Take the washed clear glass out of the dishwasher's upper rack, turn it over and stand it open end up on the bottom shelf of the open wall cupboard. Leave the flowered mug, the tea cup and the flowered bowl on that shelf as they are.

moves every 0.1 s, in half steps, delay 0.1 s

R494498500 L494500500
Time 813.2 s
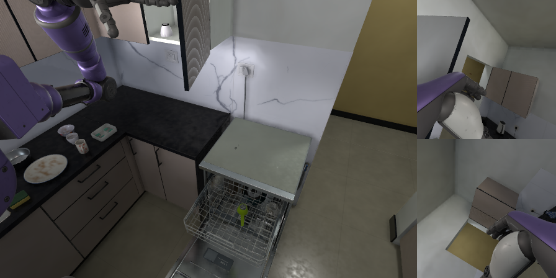C540 R493555258520483596598498479168t526482716i537682718m507683719r478684713l451681680e397672150 L454535427568542440427540445168t526518716i537318718m507317719r478316713l451319680e365630500

R496500502 L494500500
R497506500e504502495 L494506500e503504500
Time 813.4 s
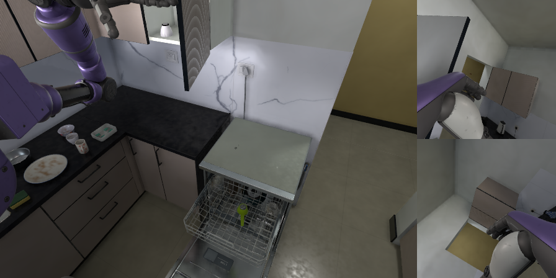C540 R493555258520483596598498479168t526482716i537682718m507683719r478684713l451681680e397672150 L454535427568541440427540445168t526518716i537318718m507317719r478316713l451319680e365631500

R497516500e503508487 L496514499e508514499
R497524500e503516487 L497522500e508524499
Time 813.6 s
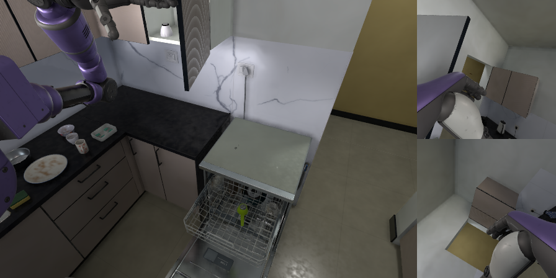C540 R493556258520483596598498479168t526482716i537682718m507683719r478684713l451681680e397672149 L454536427568542440427540445168t526518716i537318718m507317719r478316713l451319680e366631500

R497530500e503526490 L497530500e507532501
R494538500e502532491 L494538500e507540498
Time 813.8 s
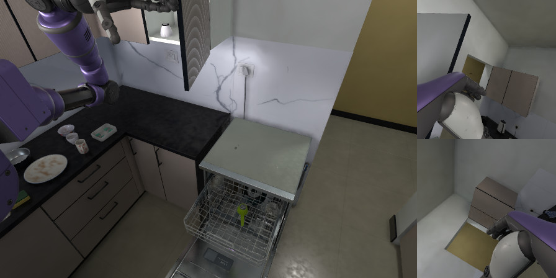C540 R493560258520483596598498479168t526482716i537682718m507683719r478684713l451681680e396674147 L454540427568542440427540445168t526518716i537318718m507317719r478316713l451319680e367634500

R494546500e498538490 L494544500e507548495
R496548499e495540493 L494546500e508552494
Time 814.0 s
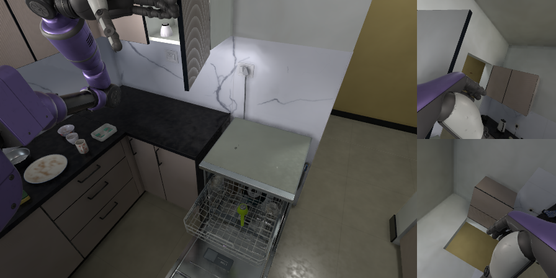C540 R493564258520483596598498479168t526482716i537682718m507683719r478684713l451681680e396678146 L454545427568542440427540445168t526518716i537318718m507317719r478316713l451319680e368639499

R497546500e498538493 L494546500e504548495
R497540500e504534495 L496540502e501542498
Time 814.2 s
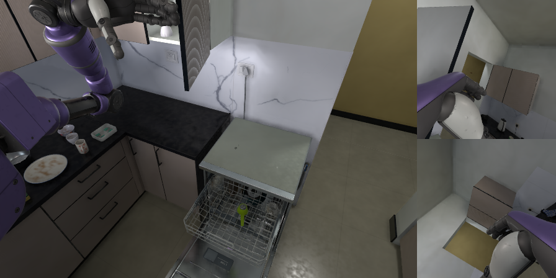C540 R493570258520483596598498479168t526482716i537682718m507683719r478684713l451681680e395682145 L454550427568541440427540445168t526518716i537318718m507317719r478316713l451319680e370645498

R496538502e505534497 L496536502e502536501
R496534502e508532497 L494534500e500532503
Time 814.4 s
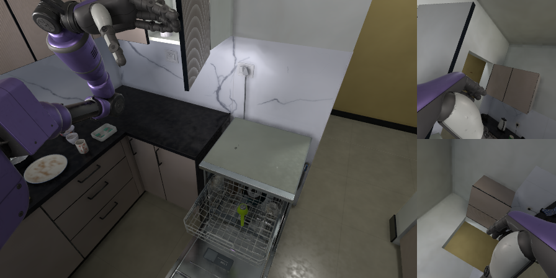C540 R493575258520482596598498479168t526482716i537682718m507683719r478684713l451681680e394687144 L454555427568541440427540445168t526518716i537318718m507317719r478316713l451319680e370650498

R496536502e507532495 L494536500e502536501
R496536499e507532495 L494536500e502536501
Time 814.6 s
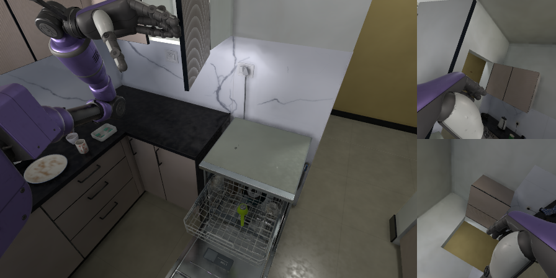C540 R493579258520482596598498479168t526482716i537682718m507683719r478684713l451681680e394691144 L454559427568541439427540445168t526518716i537318718m507317719r478316713l451319680e371654498

R496540499e505536497 L497538500e500540500
R496538502e507536498 L497538500e499538502
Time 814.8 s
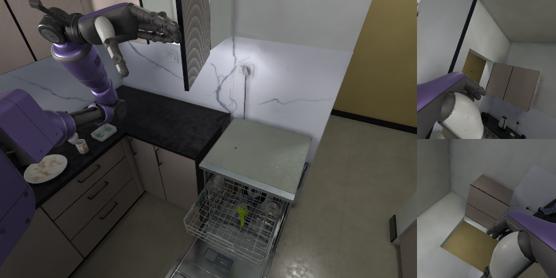C540 R493583258520483596598498479168t526482716i537682718m507683719r478684713l451681680e394694143 L454563427568541440427540445168t526518716i537318718m507317719r478316713l451319680e372659498

R496540502e504538498 L494540500e500542500
R497538500e506536500 L494538500e502540501
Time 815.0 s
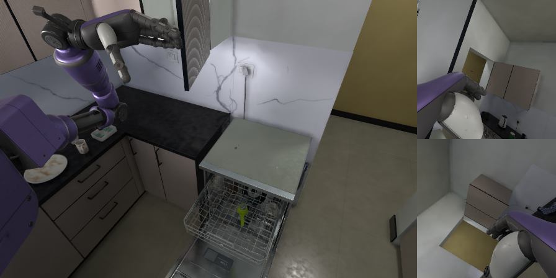C540 R493588258520483596598498479168t526482716i537682718m507683719r478684713l451681680e394699142 L454568427568541440427540445168t526518716i537318718m507317719r478316713l451319680e372663498

R497540500e504538498 L494538500e503542500
R497538500e505536497 L496538502e502540501
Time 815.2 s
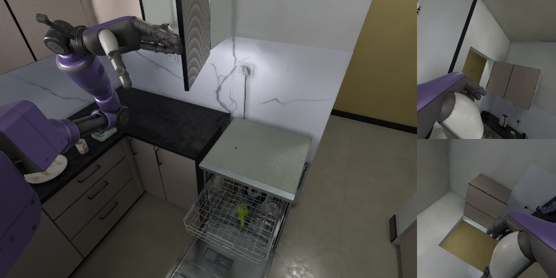C540 R493592258520482596598498479168t526482716i537682718m507683719r478684713l451681680e394703142 L454572427568541440427540445168t526518716i537318718m507317719r478316713l451319680e372668497

R497540500e504538498 L497540500e500542500
R496538502e504536498 L497538500e500540500
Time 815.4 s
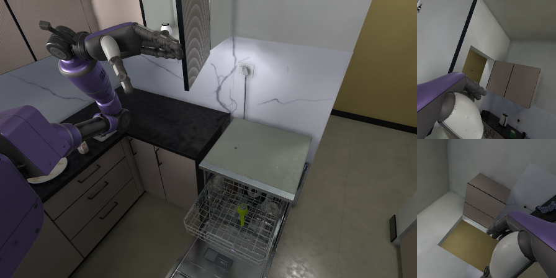C540 R493597258520482596598498479168t526482716i537682718m507683719r478684713l451681680e394707142 L454577427568541440427540445168t526518716i537318718m507317719r478316713l451319680e373673497

R496536502e505534497 L494536500e502538501
R496538499e507536498 L494536500e502538501
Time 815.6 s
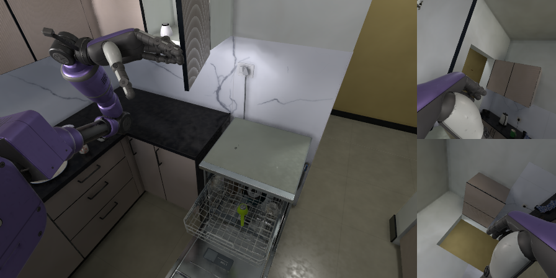C540 R493601258520482596598498479168t526482716i537682718m507683719r478684713l451681680e394711141 L454581427568541440427540445168t526518716i537318718m507317719r478316713l451319680e374677497

R496540499e507538498 L496538499e502540501
R497542500e504540498 L497542500e500544500
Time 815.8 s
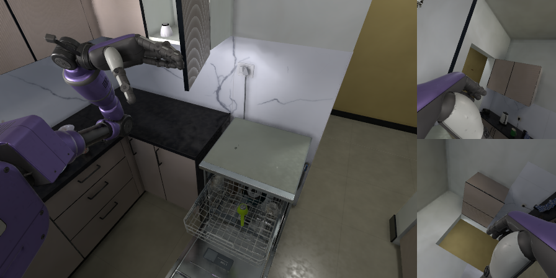C540 R493606258520483596598499479168t526482716i537682718m507683719r478684713l451681680e394716141 L454586427568541440427540445168t526518716i537318718m507317719r478316713l451319680e374681497

R496538502e507538498 L496540502e500542500
R496538502e507538498 L494538500e503542500
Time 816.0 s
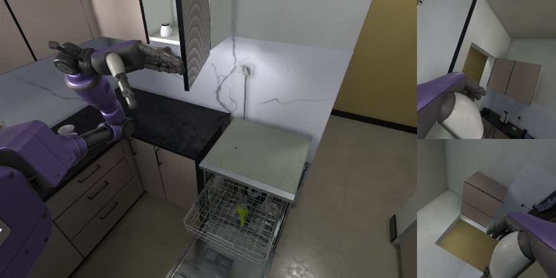C540 R493611258520483596598499479168t526482716i537682718m507683719r478684713l451681680e394720140 L454591427568542440427540445168t526518716i537318718m507317719r478316713l451319680e375686497

R496540502e504538498 L494538500e503542500
R497538500e504538498 L496538499e503540500
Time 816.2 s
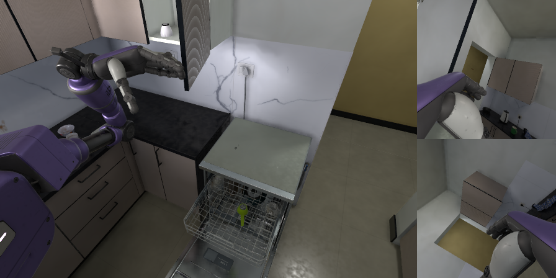C540 R493615258520483596598498479168t526482716i537682718m507683719r478684713l451681680e395724140 L454595427568541440427540445168t526518716i537318718m507317719r478316713l451319680e375691497

R497538500e505536497 L497538500e503540500
R496536502e508536497 L496536502e503540500
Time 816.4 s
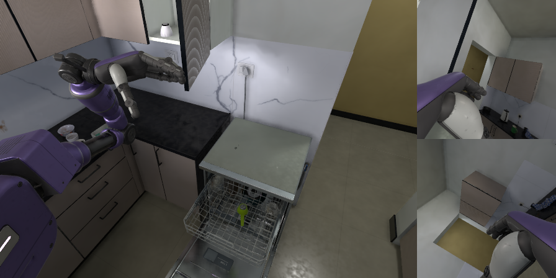C540 R493619258520482596598498479168t526482716i537682718m507683719r478684713l451681680e395729140 L454599427568541440427540445168t526518716i537318718m507317719r478316713l451319680e376695497

R496534502e510536498 L494532500e503536503
R494526500e514530499 L494526500e502526507
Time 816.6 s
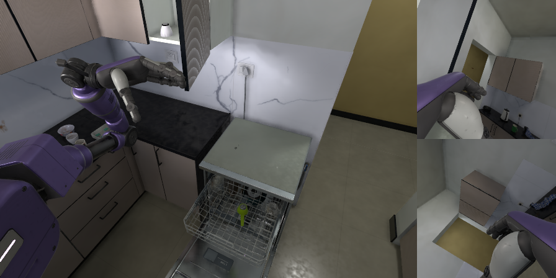C540 R493624258520483596598498479168t526482716i537682718m507683719r478684713l451681680e395733139 L454604427568541440427540445168t526518716i537318718m507317719r478316713l451319680e377700497

R494516500e513520498 L494518500e500518506
R497506500e507506498 Le502512501
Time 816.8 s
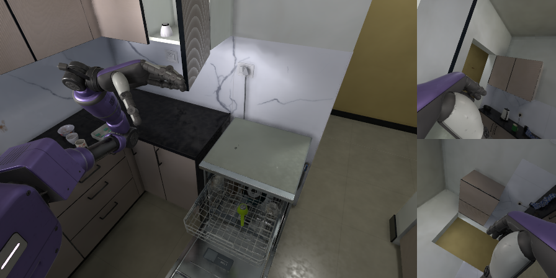C540 R493627258520482596598499479168t526481716i537682718m507683719r478684713l451681680e396737139 L454607427568541440427540445168t526518716i537318718m507317719r478316713l451319680e377703497

Re501498498
hold
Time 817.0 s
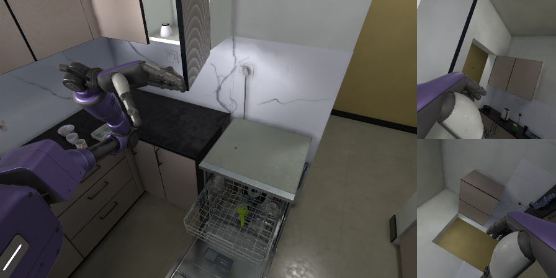C540 R493627258520482596598498479168t526482716i537682718m507683719r478684713l451681680e397738139 L454607427568541439427540445168t526518716i537318718m507317719r478316713l451319680e378703497

hold
hold
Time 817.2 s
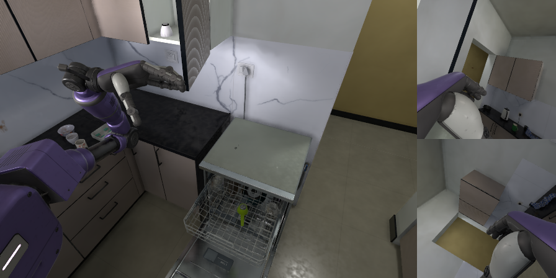C540 R493627258520483596598498479168t526481716i537682718m507683719r478684713l451681680e397737138 L454607427568541440427540445168t526518716i537318718m507317719r478316713l451319680e378703497

R496498502 L497500500
hold
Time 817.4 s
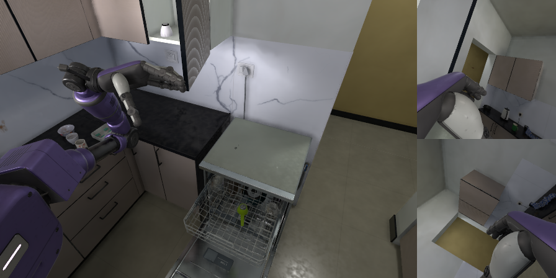C540 R493627258520483596598498479168t526482716i537682718m507683719r478684713l451681680e397737138 L454607427568542440427540445168t526518716i537318718m507317719r478316713l451319680e378703497

Li501500500m501500500r500511502l500502501
Li503500500m502500500r500556495l503531511
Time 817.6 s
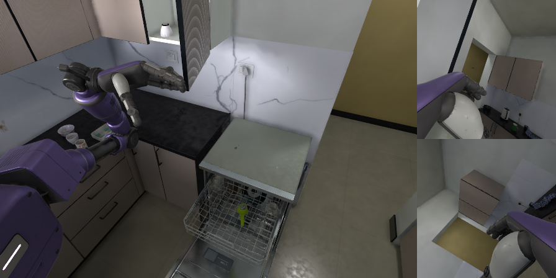C540 R493627258520483596598498479168t526481716i537682718m507683719r478684713l451681680e397737138 L454607427568542440427540445168t526518716i537318718m507317719r478316713l451319680e378703497

Li504500500m503500500r503606453l509584500
Lm503500500r504594417l513608454
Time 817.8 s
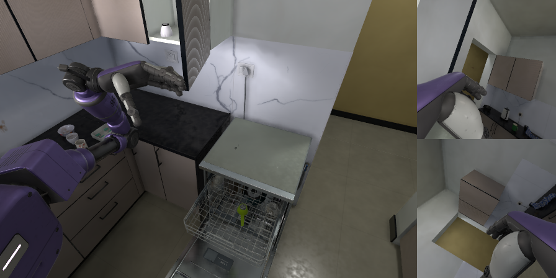C540 R493627258520483596598498479168t526481716i537682718m507683719r478684713l451681680e397737138 L454607427568542439427540445168t526518716i539318718m508317719r478354712l453338688e378703497

Lr504552418l508575420
Lr502511455l503525430
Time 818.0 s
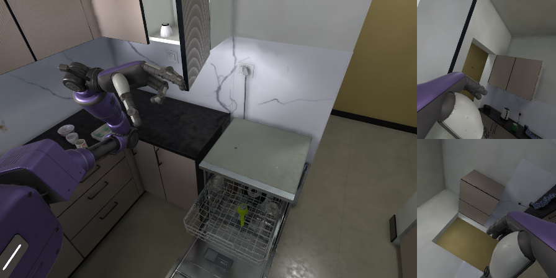C540 R493627258520483596598498479168t526481716i537682718m507683719r478684713l451681680e397737138 L454607427568542439427540445168t526519716i541318718m510317719r482427649l461424660e378703497

Lr501501487l500500465
Lr501500496l501500495
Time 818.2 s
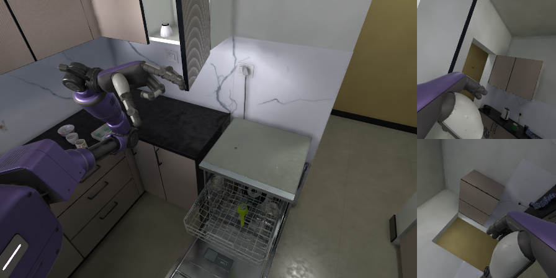C540 R493627258520483596598498479168t526481716i537682718m507683719r478684713l451681680e397737138 L454607427568542440427540445168t526519716i541318718m511317719r482431624l462432611e378703497

L503502500t500493502i501511501m500508500r500499492l501500495
L518508497496502502500t500488502i501515501m500512500
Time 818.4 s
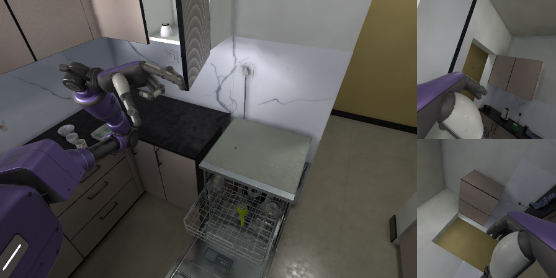C540 R493627258520483596598498479168t526482716i537682718m507683719r478684713l451681680e397737138 L454607427568542440427540445168t526519716i541318718m511317719r483430622l463433608e378703497

L541518493493502505500t500489501i500513500m500512500
L563530488488502508500t500489500i500511500m500512500
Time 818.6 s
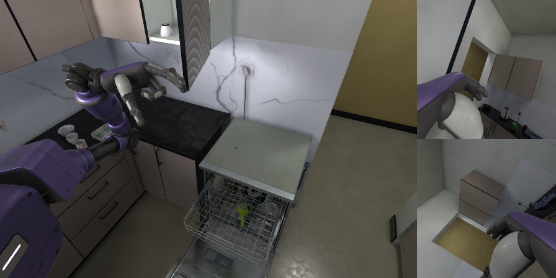C540 R493627258520483596598498479168t526481716i537682718m507683719r478684713l451681680e397737138 L457608426567542438426538445155t527510718i542331720m511326719r483430616l463432604e378704497

L580540484487502510500t500491499i500512500m500512500
L588548483484502510500t500489500i500513500m500512500
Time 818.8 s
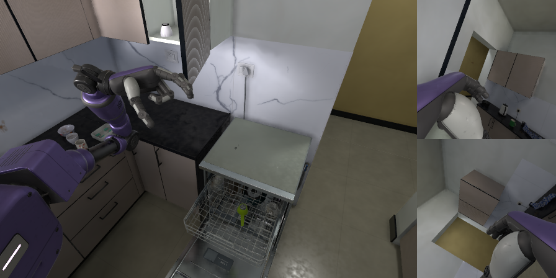C540 R493627258521483596598498479168t526481716i537682718m507683719r478684713l451681680e397737138 L465612424564542436423533445142t527504718i541337719m511333719r483430616l462431604e378706496

L590552485484500510500t499488500i500512500m500512500
L590554485484498510500t499488500i500512500m500512500
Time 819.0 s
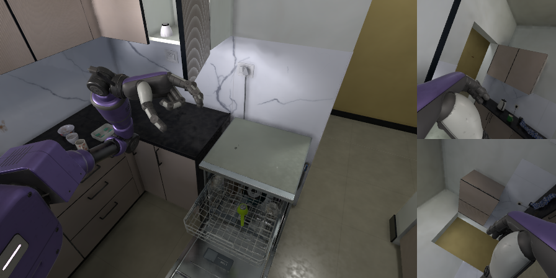C540 R493627258521483596598498479168t526481716i537682718m507683719r478684713l451681680e397737138 L475618422561542432421526445127t527497718i541346719m511341719r483430616l462431604e377708495

L587558485485498508500t500489500i500512500m500512500
L584562485484496507500t500490500i500512500m500512500
